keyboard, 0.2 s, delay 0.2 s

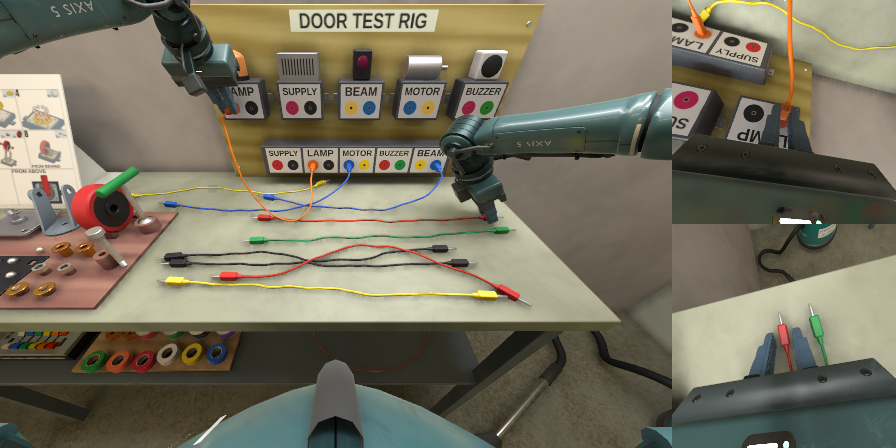R 348 316 416, 57 82 1, 0 1 -100, 24. L -237 123 548, 0 82 57, -100 0 0, 11. Base. Head 0 40. Camera 336, 0 64 77, 100 0 0

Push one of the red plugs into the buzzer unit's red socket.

R> x24 L> f1 w8 i1 x11
